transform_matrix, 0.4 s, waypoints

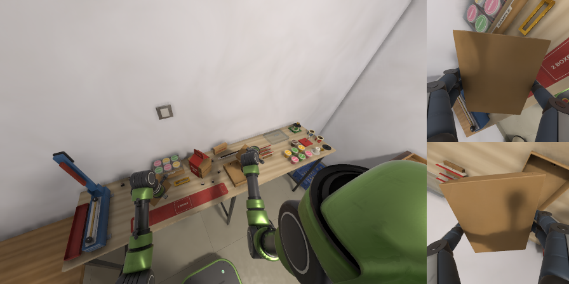R 580 -493 1022, 46 -22 -86, -34 86 -39, 103, tips 0 -61 146, 12 60 147, -12 59 146. L 581 110 1019, 54 18 -82, -64 -55 -54, 103, tips 0 60 146, 12 -60 147, -12 -60 147. Base. Camera 109 -34 1762, 65 -28 -70, -39 -92 0
right matrix: -0.823 -0.336 0.459 0.580 -0.470 0.856 -0.216 -0.493 -0.320 -0.393 -0.862 1.022; gripper: 0.103; thumb: 0.000 -0.061 0.146; index: 0.012 0.060 0.147; middle: -0.012 0.059 0.146
left matrix: 0.549 -0.640 0.538 0.581 -0.816 -0.551 0.177 0.110 0.183 -0.536 -0.824 1.019; gripper: 0.103; thumb: 0.000 0.060 0.146; index: 0.012 -0.060 0.147; middle: -0.012 -0.060 0.147
base: 0.000 0.000 0.000

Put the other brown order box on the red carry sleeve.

right matrix: -0.724 -0.397 0.564 0.567 -0.610 0.750 -0.255 -0.459 -0.322 -0.529 -0.785 1.025; gripper: 0.088; thumb: 0.000 -0.053 0.147; index: 0.012 0.054 0.148; middle: -0.012 0.049 0.147
left matrix: 0.873 -0.408 0.268 0.553 -0.460 -0.870 0.177 0.056 0.160 -0.278 -0.947 1.010; gripper: 0.089; thumb: 0.000 0.052 0.147; index: 0.012 -0.052 0.148; middle: -0.012 -0.053 0.148
